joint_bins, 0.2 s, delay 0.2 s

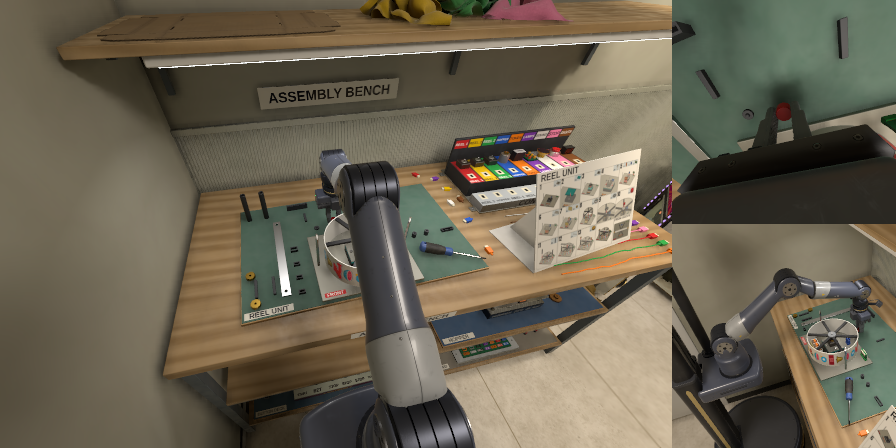R joints 3 65 43 0 72 -3, 690 -27 45, 0 0 -100, 0 -100 0, 21. Torso joints 519. Base. Camera 22 133 688, 69 -18 -70, -25 -97 0

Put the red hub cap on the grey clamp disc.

130 106 143 128 134 133 25 128 128 128 128
